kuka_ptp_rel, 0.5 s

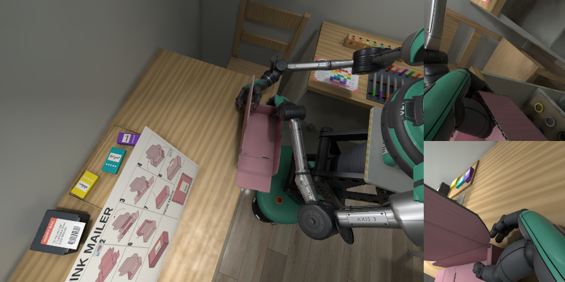R joints 14 31 -26 85 101 -42 18, 477 -65 849, -15 97 -20, 95 9 -31, 46, tips 26 15 124, 23 76 125, 7 76 126, -10 40 66, -21 39 60. L joints 34 21 -64 104 42 -59 -39, 363 -94 815, 32 -1 -95, 12 99 3, 2, tips 15 -39 122, 17 -58 124, 2 -54 124, -12 -51 121, -27 -54 109. Torso joints 304. Base. Camera 472 417 1570, 11 -36 -93, -93 -36 2

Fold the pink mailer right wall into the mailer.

R: GRIP(29.9)
R: SET_thumb({thumb_x -1.2, thumb_y 2.9, thumb_z -0.8})
L: GRIP(0.0)
